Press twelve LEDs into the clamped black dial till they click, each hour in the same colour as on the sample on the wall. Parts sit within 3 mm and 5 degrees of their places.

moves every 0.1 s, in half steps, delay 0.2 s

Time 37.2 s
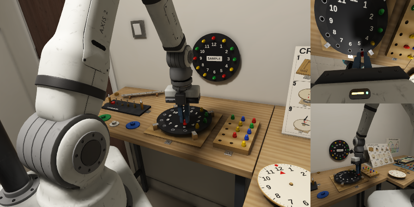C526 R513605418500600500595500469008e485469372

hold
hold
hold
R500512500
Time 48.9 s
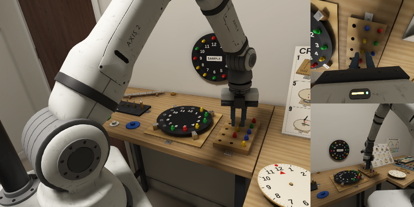C526 R558610411500600500595500469020e510482371

R500522500
hold
hold
hold
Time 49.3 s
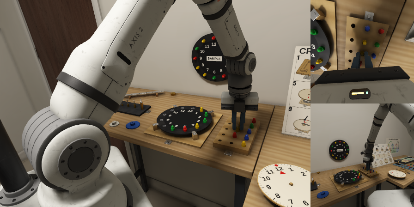C526 R558614411500600500595500469009e511484372

hold
hold
hold
R500478500
R497456501
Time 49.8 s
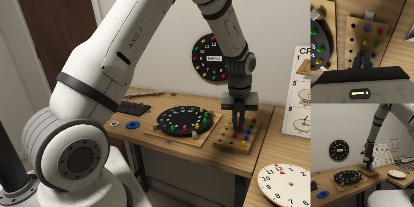C526 R558614411500600500595500469008e511484372

R483440504
R463440510
R430458520
R402480530
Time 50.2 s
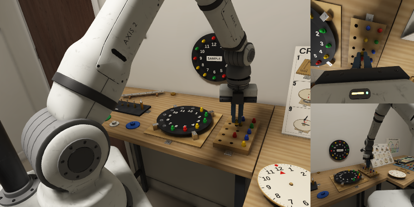C526 R554604412500600500595500469008e506478369

R385496533
R383498534500500500500
R384500532
R385500533
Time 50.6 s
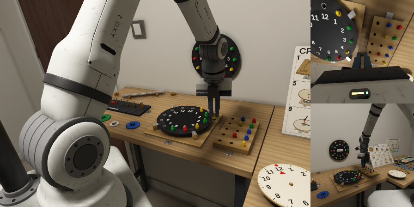C526 R533601418500600500595499469008e493472371

R385500533
R386500531
R391502531
R403506528
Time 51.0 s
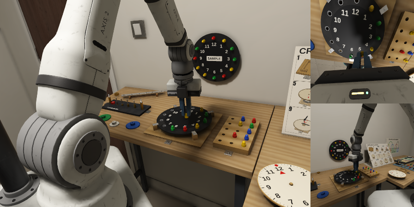C526 R509601425501600500595499469008e482469374

R432514521
R460522513
R482522505
R495514502
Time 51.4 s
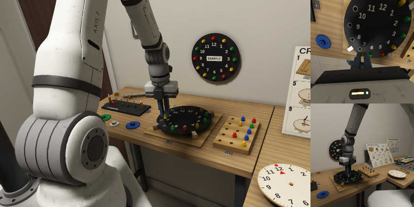C526 R494604430500600500595500469008e475470378

hold
hold
R500500500
hold
R500502500
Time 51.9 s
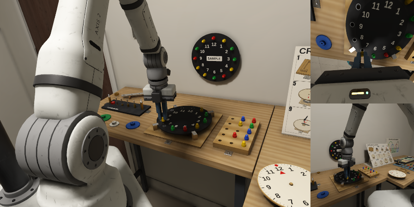C526 R494606430500600500595500469008e475471379

R500512500
R502524501
R501526498
R501522498
R500520500
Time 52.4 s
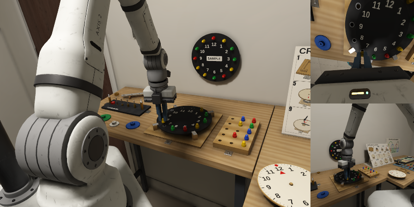C526 R494609430500600500595500469008e476473382

R501524498
R501520498
R499524497
R499526497
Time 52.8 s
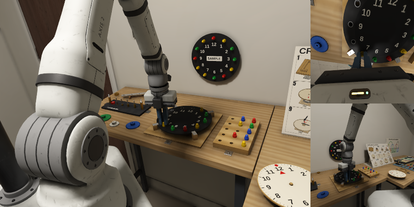C526 R494611430500600500595500469009e476474383

hold
hold
R501512498
R501504498497500501510
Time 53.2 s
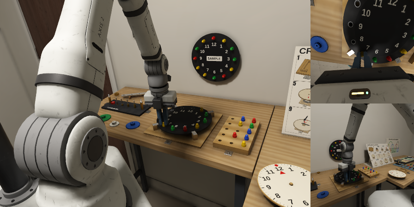C526 R494612430500600501595500469009e476474383

R500502500497500501507
hold
hold
hold
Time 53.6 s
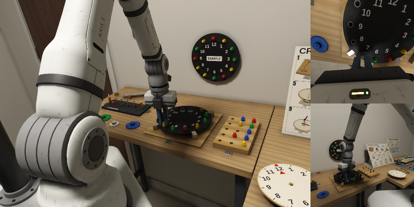C526 R494612430500600500595500469015e476474383

R501498498
hold
hold
hold
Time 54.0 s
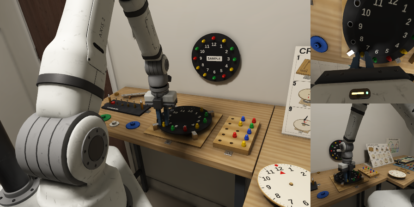C526 R494612430500600500595500469016e477474383

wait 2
R500482500500500500503
R507464499
R537464494
R570478489
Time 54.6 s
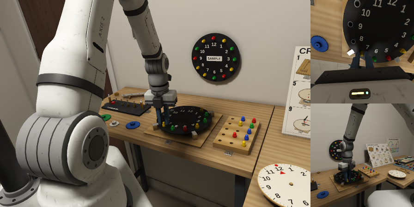C526 R494608430500600500595500469016e476472381

R598492486
R610496482
R615500482
R615500482501500498500
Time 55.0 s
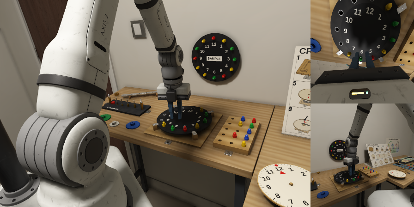C526 R512605427499600500595500469019e485473378

R615500482
R615498482
R615500482
R615502482
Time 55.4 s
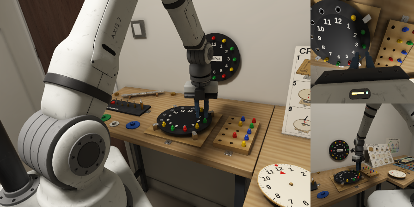C526 R535605423500600500595500469019e497477375

R607504483
R596506485
R568516490
R542524494
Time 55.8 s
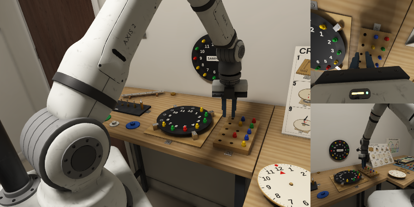C526 R555606420500600500595500469019e506481374

R516522498
R504512500
hold
hold
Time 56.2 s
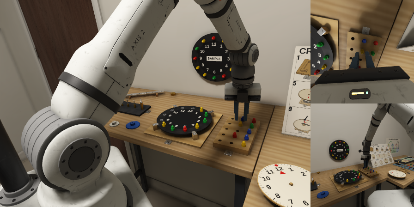C526 R563610419500600500595500469019e512487374

hold
R500514500
R500526500500500500481
R500522500
hold
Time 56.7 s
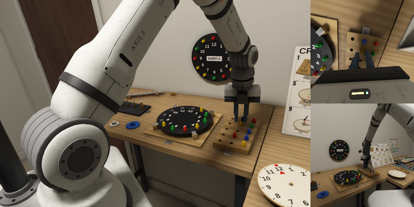C526 R563613419500600500595500469019e513488375

hold
hold
hold
R500478500
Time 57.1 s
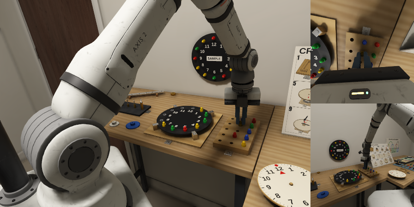C526 R563614419500600500595500469009e513489375

R497456501
R485442504
R466442509
R435458520
